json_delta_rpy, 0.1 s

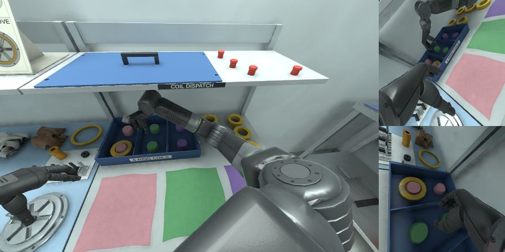R 565 -115 118, -5 -2 -100, 94 34 -5, 36, tips 15 22 125, 21 72 126, 4 72 125, -13 73 122, -27 75 110. L 370 185 203, 0 0 -100, -53 85 0, 96, tips 15 12 123, 21 -106 124, 4 -106 125, -13 -107 122, -28 -104 102. Base. Head -35 44. Camera 77 -46 591, 56 -42 -71, -58 -82 2

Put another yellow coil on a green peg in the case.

{"right": {"position": {"x": -8.7, "y": -20.1, "z": -0.3}, "rotation": {"roll": 0.4, "pitch": -0.3, "yaw": 0.5}, "grip": 0.38}}
